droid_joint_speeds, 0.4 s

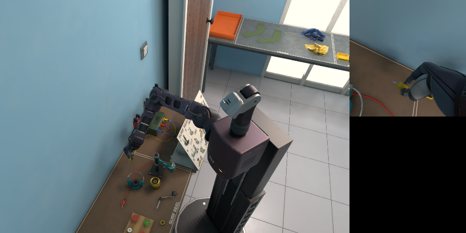R joints 42 75 -93 90 38 -41 117, 351 -449 86, -2 27 -96, 42 -87 -25, 2, tips 13 29 105, 14 49 106, 6 38 53, -9 36 47, -18 35 42. Torso joints 852. Base. Camera 568 374 1373, -35 -57 -74, -86 51 2

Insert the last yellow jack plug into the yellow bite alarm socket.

[0.03, 0.02, 0.02, 0.05, 0.09, -0.14, 0.03, 1.00, 0.000, 0.000, 0.000, 0.000, 0.000, 0.000, 0.000, 0.000, 0.000, 0.000, 0.000, 0.000, 0.000, 0.000, 0.000, 0.000, 0.000, 0.000, 0.000]
